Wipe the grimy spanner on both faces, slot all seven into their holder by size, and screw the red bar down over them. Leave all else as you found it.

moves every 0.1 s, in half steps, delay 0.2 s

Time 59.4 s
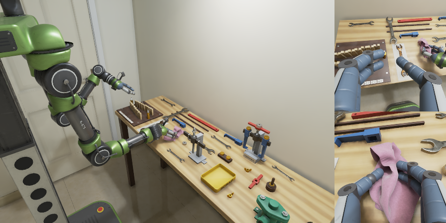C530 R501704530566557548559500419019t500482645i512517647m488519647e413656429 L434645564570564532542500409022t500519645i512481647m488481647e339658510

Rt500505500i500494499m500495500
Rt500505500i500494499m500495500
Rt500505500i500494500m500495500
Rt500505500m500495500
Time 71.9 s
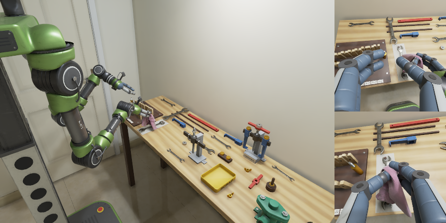C530 R466675545567558547557500418000t500500643i512506649m488507649e405658425 L435645564570564532542500409022t500519645i512481647m488481647e339658510

R628512441
R624514443500498500500
R617512447
R598508456
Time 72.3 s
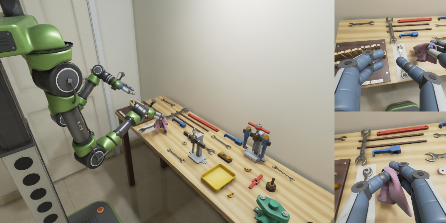C530 R490677534566558548559500419000t500500643i512506649m488507649e408657426 L434645564570564532542500409022t500519645i512481647m488481647e339658510

R573506465
R543502478
R518500489500500498500
hold
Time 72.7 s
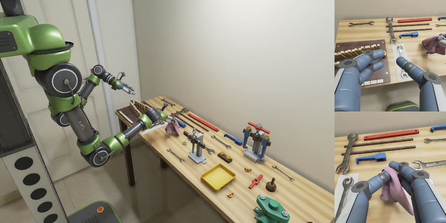C530 R502678528566558548559500419000t500500643i512506649m488507649e413657428 L434645564570564532542500409022t500519645i512481647m488481647e339658510

hold
hold
hold
hold
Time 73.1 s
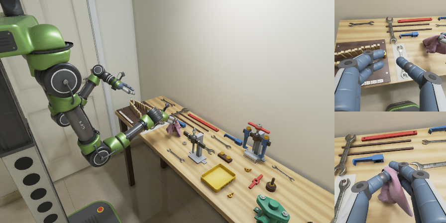C530 R502678528566557548559500419000t500500643i512506649m488507649e413657428 L434645564570564532542500409022t500519645i512481647m488481647e339658510

hold
hold
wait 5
R500518498
R500540498
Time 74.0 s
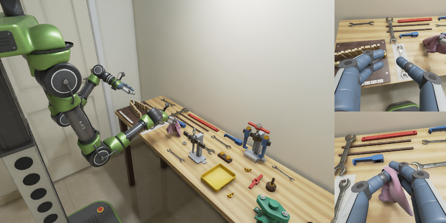C530 R502678528566557548559500419000t500500643i512506649m488507649e413657428 L434645564570564532542500409022t500519645i512481647m488481647e339658510

R498564498
R498578498
R498586498
R498588498
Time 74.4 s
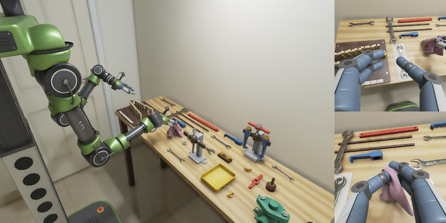C530 R502689528566557548559500419000t500500643i512506649m488507649e413657428 L434645564570564532542500409022t500519645i512481647m488481647e339658510

R497578496
R500562498
R500538498
hold
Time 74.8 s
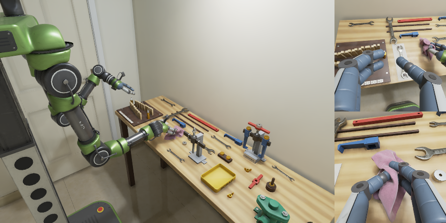C530 R502701528566557548559500419000t500500643i512506649m488507649e413657428 L434645564570564532542500409022t500519645i512481647m488481647e339658510

hold
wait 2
Rt500522485i500474485m500476486
Rt500499497i500496495m500497495
Rt500471502i500516498m500516498
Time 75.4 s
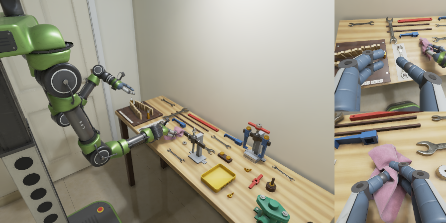C530 R502703528566557548559500419000t500500643i512506648m488507649e413657429 L434645564570564532542500409022t500519645i512481647m488481647e339658510

Rt500465504i500530499m500530499
Rt500462503i500533500m500532500
Rt500480500i500520499m500519499
Rt500492499i500508499
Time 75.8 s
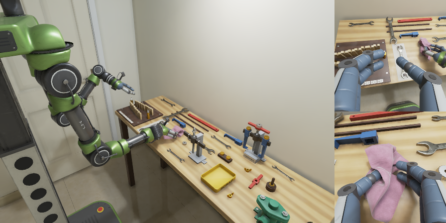C530 R502703528566557548559500419045t500468646i512530647m488531647e413657429 L434645564570564532542500409022t500519645i512481647m488481647e339658510

Rt500499500m500502500
R498498498t500501500
hold
R498496498
R500494498
R500492498
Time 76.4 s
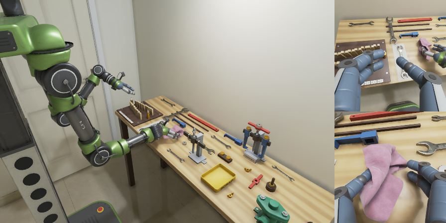C530 R502703528566557548559500419060t500461645i512538646m488539647e413657429 L434645564570564532542500409022t500519645i512481647m488481647e339658510

R500490498
R498488498
R498486500
R498482500
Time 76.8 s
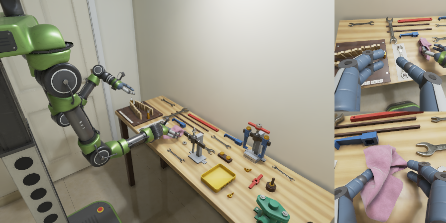C530 R502701528566557548559500419060t500461645i512538646m488539647e413657428 L434645564570564532542500409022t500519645i512481647m488481647e339658510

R500476498
R495468497
R490460492
R483446487
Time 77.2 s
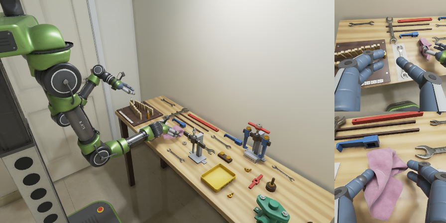C530 R502698528566557548559500419060t500461645i512538646m488539647e413657428 L434645564570564532542500409022t500519645i512481647m488481647e339658510

R476430480
R471418477
R468412477
R470420479
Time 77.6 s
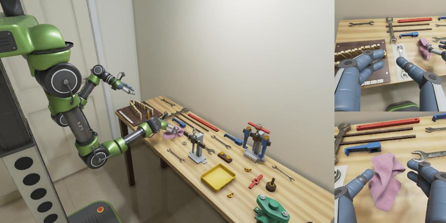C530 R499688525566557548559500419060t500461645i512538646m488539647e409657425 L434645564570564532542500409022t500519645i512481647m488481647e339658510

R474432482
R483454487
hold
R495490497
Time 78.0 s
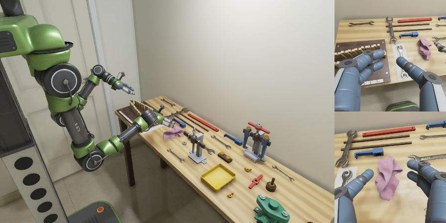C530 R494675522566557548559500419060t500461645i512538646m488539647e406658422 L434645564570564532542500409022t500519645i512481647m488481647e339658510

hold
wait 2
Rt500495502i500505502m500505501
Rt500483503i500517503m500516502
Rt500473502i500524502m500528501
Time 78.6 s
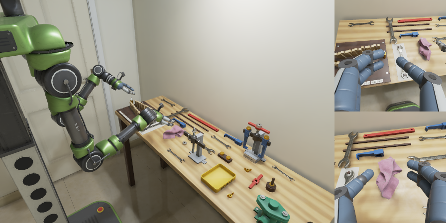C530 R494675522566557548559500419067t500458647i512541647m488541647e406658422 L434645564570564532542500409022t500519645i512481647m488481647e339658510

Rt500474499i500529498m500528499
R500498498t500480497m500520497
hold
Ri500504499
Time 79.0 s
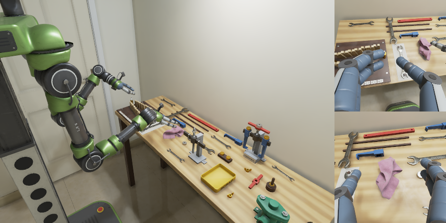C530 R494675522566557548559500419123t500430647i512570647m488570648e406658422 L434645564570564532542500409022t500519645i512481647m488481647e339658510

Rm500501500
R497500496500502502500t500504500i500496500m500495500
R495504481504510509500t500512500i500488500m500487500
R489508459507520517500t500512500i500488500m500488500
R482514430511536528500t500511500i500489500m500489500
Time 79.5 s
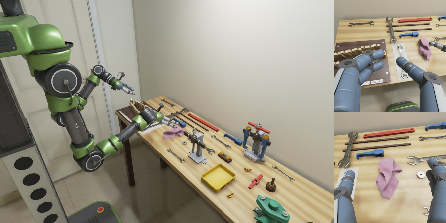C530 R494675522566558548558500419126t500428646i512570647m488570647e406658422 L434645564570564532542500409022t500519645i512481647m488481647e339658510

R478520408513548536500t500511500i500489500m500489500
R477526392514558544500t500511500i500489500m500488500
R478528388517564548500t500510500i500489500m500489500
R485528391517566550500t500510499i500489497m500488496
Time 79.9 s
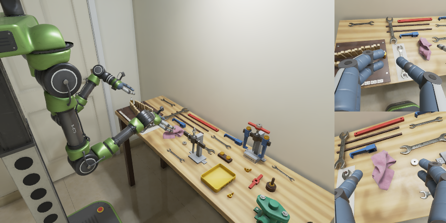C530 R491678510565566538539514409095t500443646i512555647m488555647e398658414 L434645564570564532542500409022t500519645i512481647m488481647e339658510

R496528397517568550500t500510495i500488493m500488492
R510528407517568550500t500511490i500487487m500487485
R521530413517568550500t500513485i500488487m500489488
R533530423517566552500t500512488i500490491m500490492
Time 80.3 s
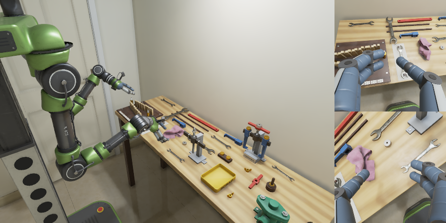C530 R489683492554581522496529404065t500456643i512539642m488538641e391657409 L434645564570564532542500409022t500519645i512481647m488481647e339658510

R543530431517566552500t500511493i500490496m500490497
R550528438515564550500t500510498i500494499m500494499
R549526445514560544500t500506500i500495500m500495500
R543520454511550537500t500505500i500495500m500495500
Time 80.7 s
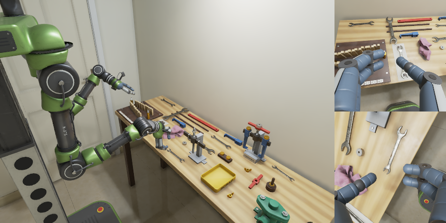C530 R494689478535593514451530418037t500471630i512526631m488525631e395658414 L434645564570564532542500409022t500519645i512481647m488481647e339658510

R532516464509538529500t500502499i500498499m500498499
R519508478505524517500t500509495i500493497m500494497
Rt500503498i500498499m500498499
Rt500507497i500494498m500494498
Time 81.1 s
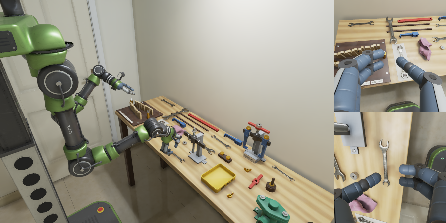C530 R501693471518598513425522437026t500477629i512521630m488521630e401658417 L435645564570564532542500409022t500519645i512481647m488481647e339658510

Rt500500502i500500501m500500501
Rt500504499i500496499m500497499
Rt500496503i500502502m500503502
R503506504
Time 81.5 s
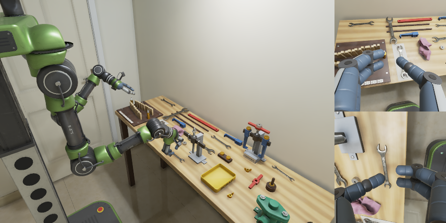C530 R502693470516598513423521440017t500483627i512517629m488517629e402658418 L434645564570564532542500409022t500519645i512481647m488481647e339658510

R508520511500498500500
R516538520
R524554530500496498500
R526562532
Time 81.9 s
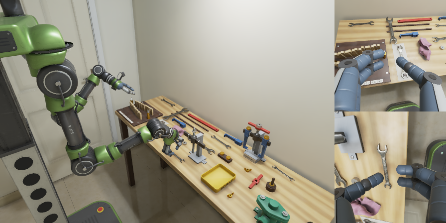C530 R503695471516598513423520440022t500480629i512518631m488519630e403658418 L434645564570564532542500409022t500519645i512481647m488481647e339658510

R521560527
R511554516
R503546508
R500534500
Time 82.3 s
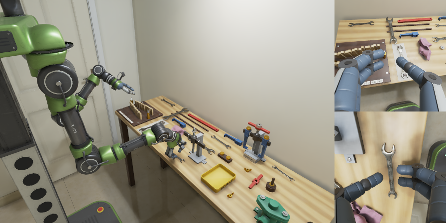C530 R507706477516598513424521438022t500480630i512519631m488519630e407658420 L435645564570564532542500409022t500519645i512481647m488481647e339658510

R500518498
hold
hold
Ri500502501
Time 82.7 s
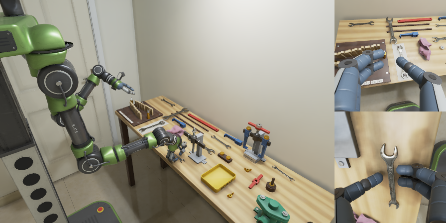C530 R507710477516598513424521438021t500480630i512518630m488519629e407658420 L434645564570564532542500409022t500519645i512481647m488481647e339658510

Rm500501502
Rt500504500i500498502m500497502
R498502498t500505500i500497501
R500500498t500505500i500496501m500496501
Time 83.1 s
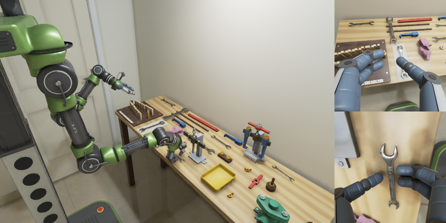C530 R507710477516598513424521438021t500480630i512518629m488519629e408658420 L434645564570564532542500409022t500519645i512481647m488481647e339658510

Rt500505500i500496501m500496501
Rt500505500i500496501m500496501
Rt500505500i500496501m500496501
Rt500505500i500495500m500495500
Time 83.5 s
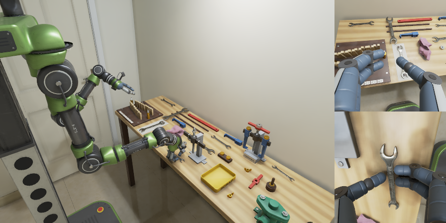C530 R507710477516598513424521438010t500486630i512513630m488514630e408658420 L434645564570564532542500409022t500519645i512481647m488481647e339658510

Rt500505500i500495500m500495500
Rt500505500i500495500m500498500
R498500498t500501499i500499499m500499499
Rt500504496i500497497m500497497
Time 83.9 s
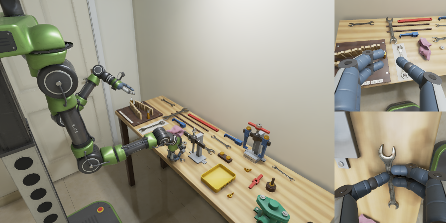C530 R507710477517598513424521438002t500491630i512510632m488510632e407658420 L434645564570564532542500409022t500519645i512481647m488481647e339658510

R498500498t500505496i500496497m500496497
Rt500506496i500495497m500495498
R498496498
R498492500t500507496i500494497m500495498
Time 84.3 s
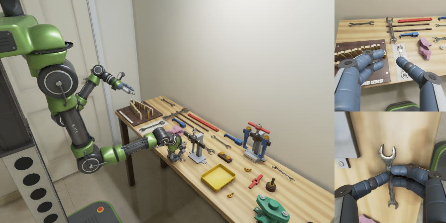C530 R507710477516598513424521438002t500491629i512510631m488510630e407658420 L434645564570564532542500409022t500519645i512481647m488481647e339658510

R498486500
R498480498
R490466492
R481450483
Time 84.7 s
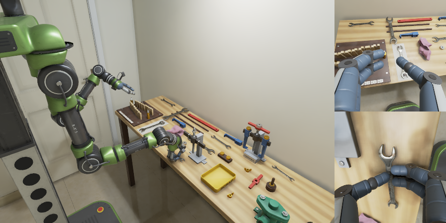C530 R507709477516598513424521438002t500491630i512510631m488510631e407658420 L434645564570564532542500409022t500519645i512481647m488481647e339658510

R468424477502498500500
R457404477504494497500
R451394499511480492500
R450394527518464485500
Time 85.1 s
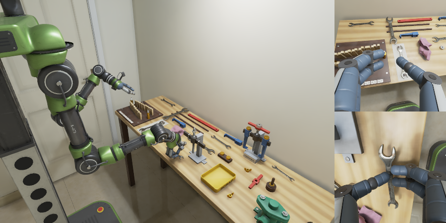C530 R504699475517598514424522438002t500491630i512510631m488510631e403658418 L435645564570564532542500409022t500519645i512481647m488481647e339658510

R457408556522450478500
R467424577526444475500
R473438586528442473500
R475444590530440472500
